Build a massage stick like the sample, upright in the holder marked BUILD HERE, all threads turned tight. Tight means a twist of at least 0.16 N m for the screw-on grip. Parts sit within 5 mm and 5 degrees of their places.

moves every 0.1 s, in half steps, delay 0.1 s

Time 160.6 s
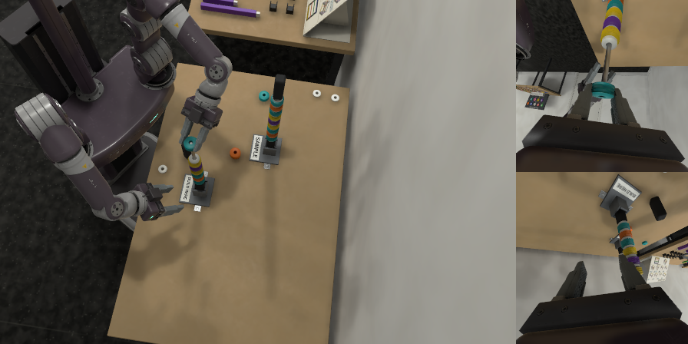C567 R451825362562571535450500587060e387732377 L462794390465571439587500451036e435726467

L498568502
L498570502
L498558504
L500542504
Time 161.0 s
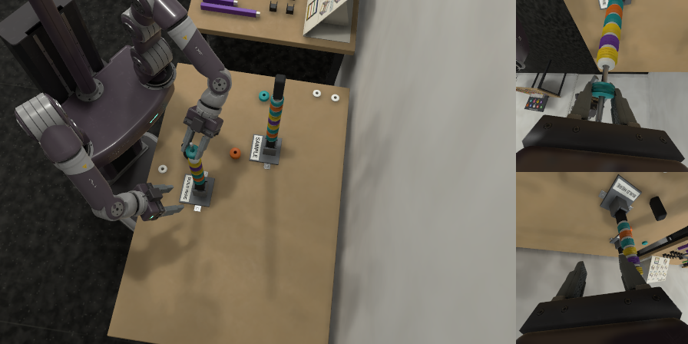C567 R451825362562571535450500587060e387732377 L462808390464570439587501450036e441728463

L500524502
L498510502500500498524
L498502502
hold
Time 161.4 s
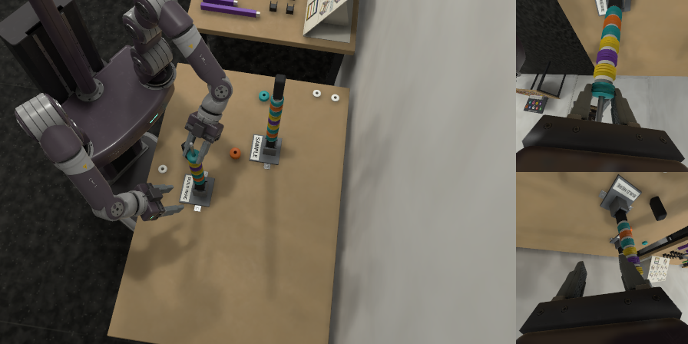C567 R451825362562571535450500587060e387732377 L462815390465571439587500450041e443730460

hold
L500498504
L507498516
L518500533500496500500
L531506554500492500500
